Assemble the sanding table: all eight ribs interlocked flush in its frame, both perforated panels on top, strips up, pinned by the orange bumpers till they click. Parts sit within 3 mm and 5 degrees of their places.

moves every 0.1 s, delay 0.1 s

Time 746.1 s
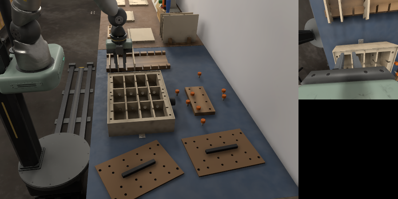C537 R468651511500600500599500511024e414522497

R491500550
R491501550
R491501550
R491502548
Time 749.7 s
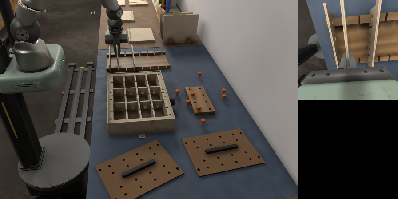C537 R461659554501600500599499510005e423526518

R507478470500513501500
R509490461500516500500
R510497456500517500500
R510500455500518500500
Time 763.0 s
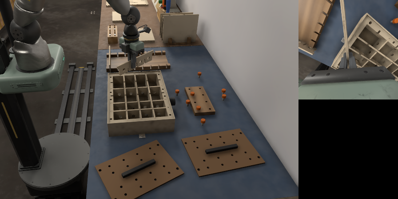C537 R482649504500600500568500427005e420525501

R500500464500518500500
R500500464500518500500
R501501465500518500500
R501501465499517500500
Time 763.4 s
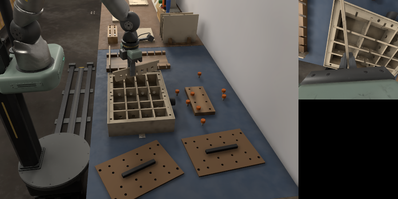C537 R482649488500600500545500411005e420525496

R501501465499517500500
R500503465500517500500
R500507471500515500500
R501511478500512500500
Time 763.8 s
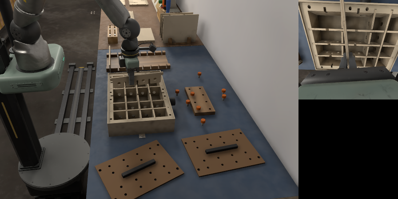C537 R483650472500600500520500402005e421527491

R501511487500507500500
R500508494
R499504498
hold
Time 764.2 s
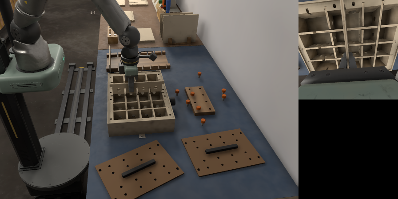C537 R483655467500600500511500401005e424530488

hold
hold
R501506501
R501513501
R501516500
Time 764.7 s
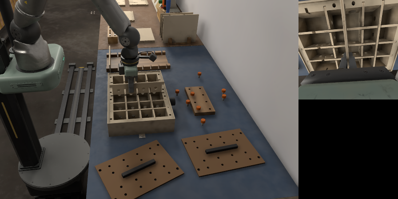C537 R483656467500600500511500401005e425530488

R500517500
R500514500500501499500
R499511499
R500508498
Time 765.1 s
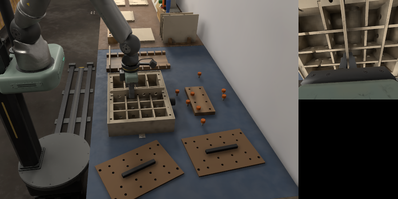C537 R483663468500600500511500401005e429534486

R500506499
R500504499
R500503500
hold
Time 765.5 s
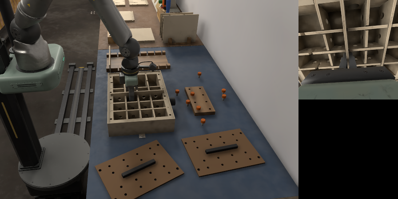C537 R483665467500600500511500401005e431535486

R500502502
hold
R499502503
hold
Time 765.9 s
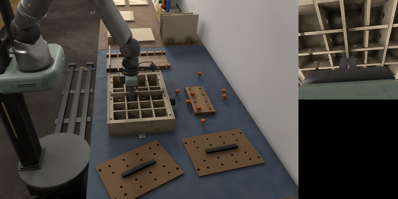C537 R483666467500600500511500401005e431535486

R500503502
R500503501
R500504500500500500500
hold
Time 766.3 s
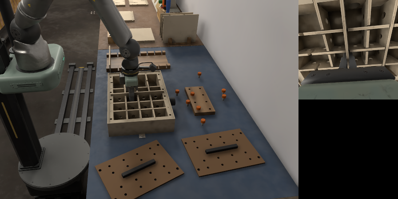C537 R483667467501600500511500401005e431536486

hold
hold
R500503500
R500506500
R500505500
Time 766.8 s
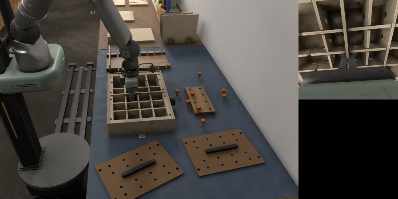C537 R483668467501600500511500401005e432536485

R500503500500500500519
hold
hold
hold
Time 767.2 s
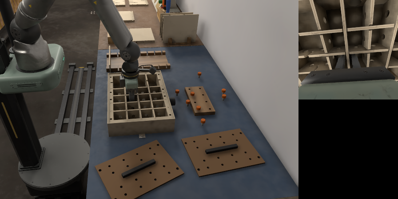C537 R483669467500600500511500401024e433537485

hold
hold
R500493500
R500485500
R499473501500499500500
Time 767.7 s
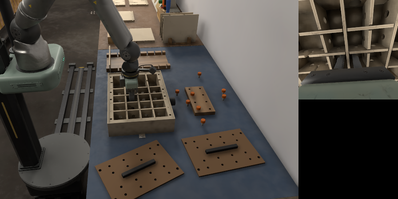C537 R483668467500600500511500401024e432536485

R498465504500498500500
R495466511500494500500
R493474519500490501500
R490485526500486501500
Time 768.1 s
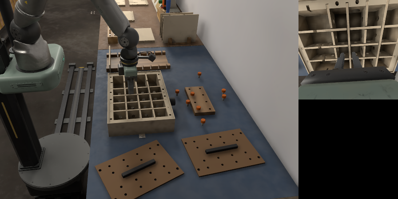C537 R482655470501600500515500401024e424529489

R488494531500484500500
R488498533500483500500
R488500533500483500500
R487501533500482500500
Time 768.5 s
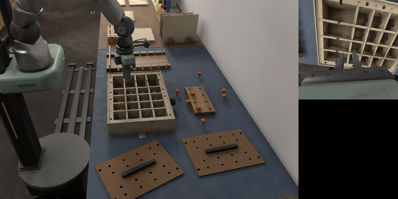C537 R477650483500600500538500407024e418524494

R487501533500482500500
R487501533500483501500
R488500534501483501500
R488500533501483500500
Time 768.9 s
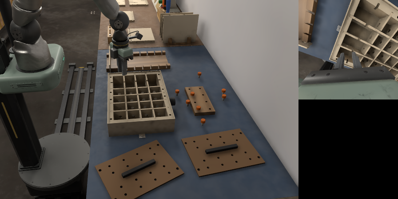C537 R471651498500600499561499421024e414522499

R487501533500483500500
R487501533500482500500
R488500533500482500500
R487500533500483500500
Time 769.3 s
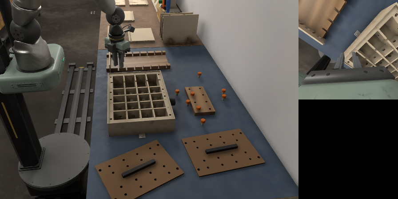C537 R466651513500600500581500441024e412520504

R487501533500483500500
R488501533500483500500
R488501533501483501500
R487501533501482501500
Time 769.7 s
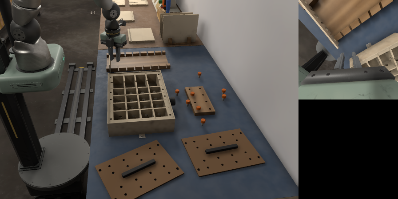C537 R460651527501600499593499464024e410519508

R487500533500482500500
R487500533500483500500e502501507
R488502532500483500500
R489505528500485500500
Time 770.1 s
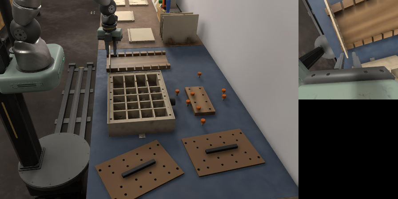C537 R454651542500600500600500491024e411520512

R491507525501488500500
R495508515501492500500
R497507507500496500500
hold
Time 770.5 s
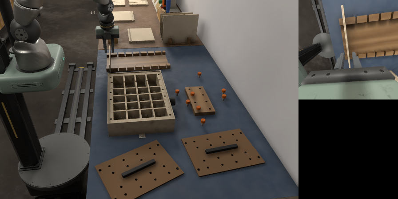C537 R451654553500600500600500510024e414521516

hold
R501500500
hold
R500500500
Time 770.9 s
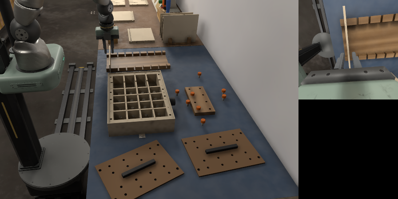C537 R451655553500600500599500511024e415522517

hold
R500501500
R500506500
R500512500
R500519500
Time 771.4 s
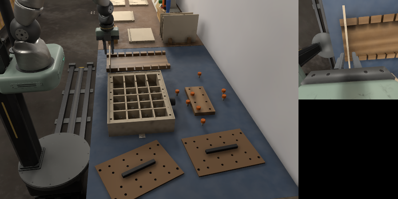C537 R451657553500600500599500511024e416522517

R500524500
R500525500
R499522500
R500515500
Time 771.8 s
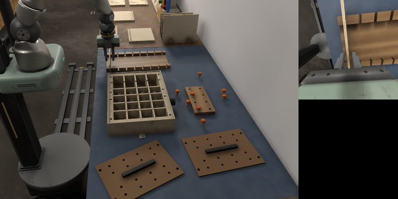C537 R450667553500600500599500511024e423527522

R500508500
R500503500
R500501499
hold
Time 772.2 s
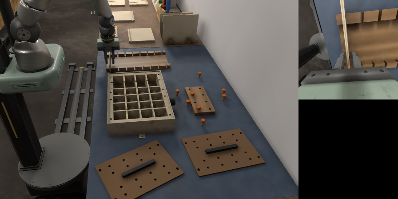C537 R450671553500600500599500511024e426530524

R500500500500500500476
hold
hold
hold
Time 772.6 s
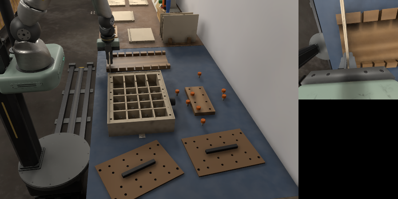C537 R450671553500600500599500511005e427530524

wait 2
R500493500
R500484500
R500472499
R501463499500501500500
